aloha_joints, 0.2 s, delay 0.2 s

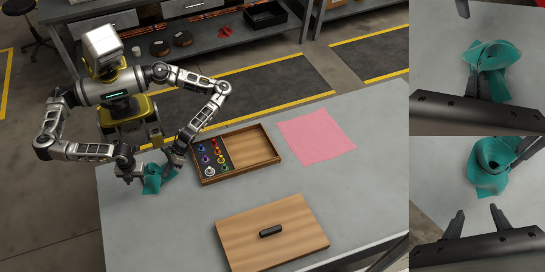R joints 98 14 -98 85 -82 85 -90, 457 -10 103, 0 0 -100, 34 94 0, 55. L joints 54 61 -71 119 -97 44 -39, 419 114 41, 27 -66 -71, -96 -13 -24, 3. Torso joints 364. Base. Camera 1214 143 1238, -61 13 -78, 30 95 -8
[0.950, 1.070, -1.232, 2.069, -1.692, 0.760, -0.674, 0.03, 1.703, 0.242, -1.703, 1.481, -1.429, 1.483, -1.566, 0.50, 0.364, 0.000, 0.000, 0.000]

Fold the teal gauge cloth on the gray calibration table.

[0.949, 1.070, -1.232, 2.069, -1.691, 0.759, -0.675, 0.05, 1.595, 0.121, -1.757, 1.360, -1.503, 1.396, -1.551, 0.50, 0.364, 0.000, 0.000, 0.000]
